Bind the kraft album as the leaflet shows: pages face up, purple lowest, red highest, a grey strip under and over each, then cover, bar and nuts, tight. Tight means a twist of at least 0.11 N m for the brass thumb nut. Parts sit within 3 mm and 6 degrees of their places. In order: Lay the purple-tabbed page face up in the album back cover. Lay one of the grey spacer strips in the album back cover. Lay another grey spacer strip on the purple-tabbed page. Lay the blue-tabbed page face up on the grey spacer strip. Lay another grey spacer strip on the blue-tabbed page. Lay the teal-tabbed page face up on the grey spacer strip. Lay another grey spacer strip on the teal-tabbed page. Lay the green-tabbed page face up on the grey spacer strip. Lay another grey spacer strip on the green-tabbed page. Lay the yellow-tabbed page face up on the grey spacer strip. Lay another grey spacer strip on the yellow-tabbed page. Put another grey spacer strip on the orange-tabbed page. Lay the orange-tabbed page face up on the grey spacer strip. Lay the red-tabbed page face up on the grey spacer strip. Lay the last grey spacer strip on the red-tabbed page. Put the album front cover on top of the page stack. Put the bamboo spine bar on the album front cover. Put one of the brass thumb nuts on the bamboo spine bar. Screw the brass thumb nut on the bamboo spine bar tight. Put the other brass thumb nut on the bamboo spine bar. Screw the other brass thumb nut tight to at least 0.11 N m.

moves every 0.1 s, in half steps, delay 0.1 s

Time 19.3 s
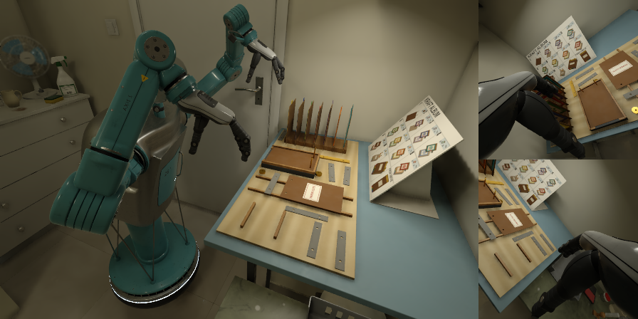C531 R485562365500600500599500485096t515488623i521606624m504606625e432567329 L521550475500600500401500515096t515512623i521394624m504394625e487550533

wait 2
R500502500 L500502500
hold
Re495496497 Le500496504
hold
R500500500e488490496 Le496492507
Re487492495 L503504499e498494508
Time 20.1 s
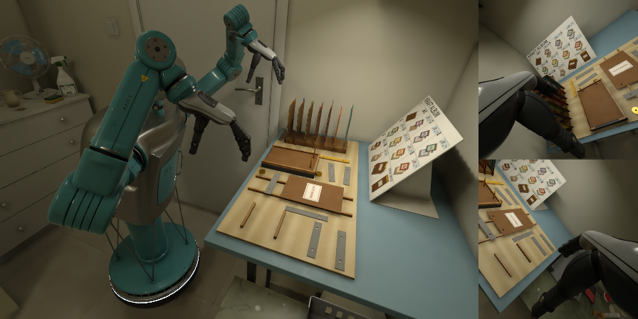C531 R485562365500600500599500485096t515488623i521606624m504606625e432567328 L521550475500600500401500515096t515512623i521394624m504394625e487549533

Re484488496 Le495490509
Re484488496 Le495490509
Re484488496 Le497490510
Re482486495 Le496488512
Re480484494 Le495486511
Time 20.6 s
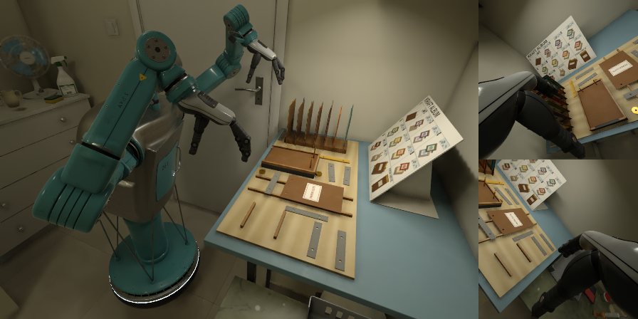C531 R486563365500600500599500485096t515488623i521606624m504606625e428564327 L521550475500600500401500515096t515512623i521394624m504394625e486547535

R500502500e478484495 Le494486512
Re478482495 L502502501e494486512
Re478480495 Le494484512
Re475478496 Le493482514
Re475476496 Le491480513
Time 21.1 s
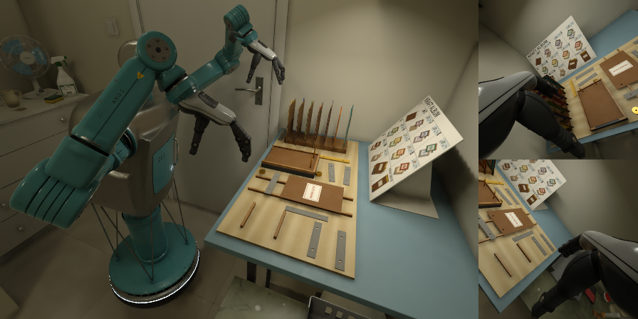C531 R486563365500600500599500484096t515488623i521606624m504606625e423559326 L521550476500600500401500515096t515512623i521394624m504394625e484543539

Re475474496 Le491480513
Re474472498 Le489478512
Re479476498 Le492480512
Re479476498 L500502500e493482510
Re476470499 Le490478511
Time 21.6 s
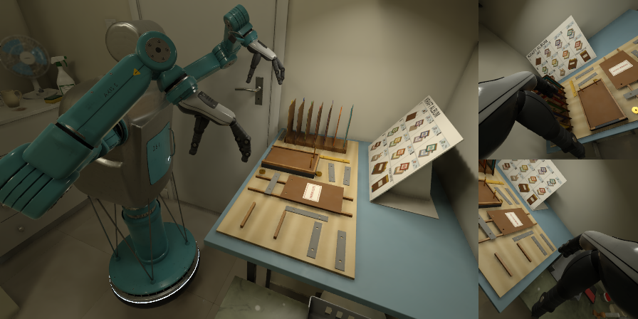C531 R486563365500600500599500485096t515488623i521606624m504606625e416553325 L521551476500600500401500515096t515512623i521394624m504394625e482538542

Re479472498 Le491480509
Re480474499 Le491480509
Re480472499 Le491478509
Re480468499 Le489476508
Re480468499 Le489476508
